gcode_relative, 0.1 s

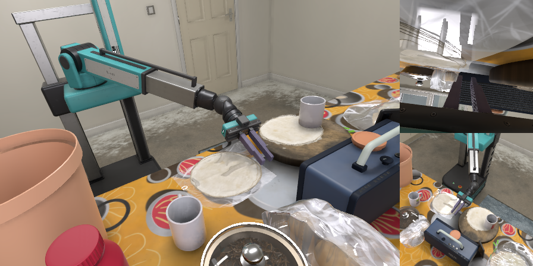R 873 392 788, 93 -5 -36, 6 100 0, 21. Camera 1330 -21 1246, -79 35 -50, 47 87 -12

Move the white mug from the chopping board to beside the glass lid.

G91 G1 X0.5 Y1.5 Z5.0 A0.5 B1.2 C0.0 S21.2
